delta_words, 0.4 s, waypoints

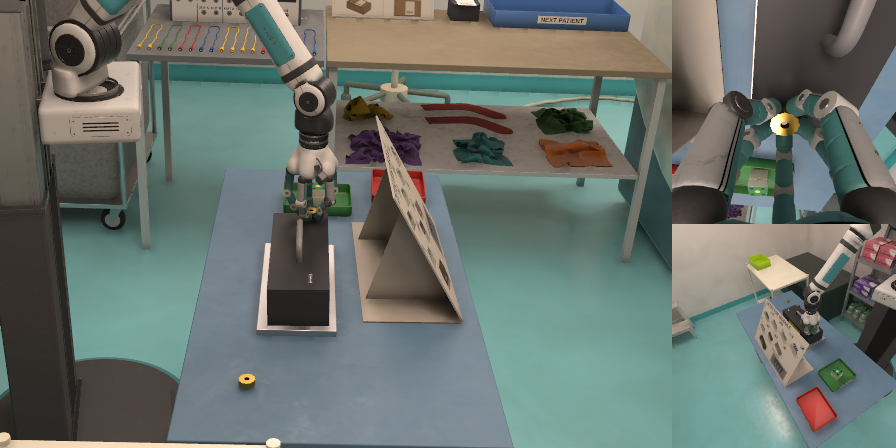R -16 869 1773, 0 100 0, -73 0 68, 21, tips 0 -18 147, 18 -7 146, 11 16 146, -10 15 146, -17 -4 146. Base. Camera 1802, 2 45 89, 100 -4 0

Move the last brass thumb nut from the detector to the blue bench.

R left 1 up 5 near 1 ccw 13 close 15t500522487i473511481m485474480r516478482l529506480 B500500500
